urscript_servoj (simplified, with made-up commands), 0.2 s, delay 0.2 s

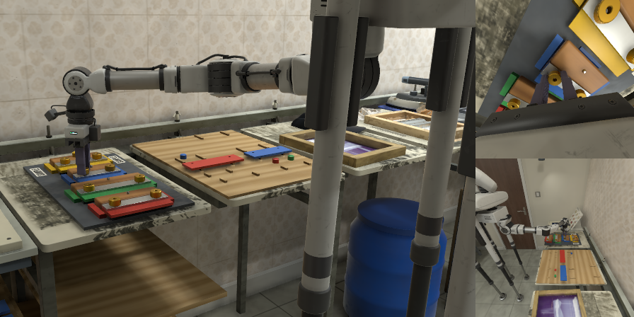R joints 1 81 -87 61 81 -88 7, 809 319 49, 0 0 -100, 79 -62 0, 24. Torso joints 666. Base. Camera -466 753 478, 78 -56 -29, -58 -82 3
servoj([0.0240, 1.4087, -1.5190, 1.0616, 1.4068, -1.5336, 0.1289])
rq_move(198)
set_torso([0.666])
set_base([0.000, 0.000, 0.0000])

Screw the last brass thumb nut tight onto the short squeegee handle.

servoj([0.0249, 1.4168, -1.5263, 1.0625, 1.4155, -1.5308, 0.5096])
rq_move(254)
set_torso([0.664])
set_base([0.000, 0.000, -0.0001])
